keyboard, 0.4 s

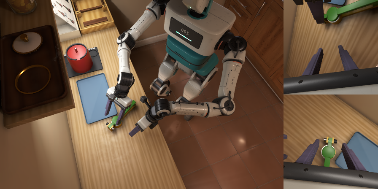R -160 984 393, -32 86 -39, -77 1 64, 71. L -37 983 320, -47 88 -11, 58 40 71, 50. Base. Camera 1875, 0 88 48, 100 0 0

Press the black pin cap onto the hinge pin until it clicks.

R> d1 r5 w2
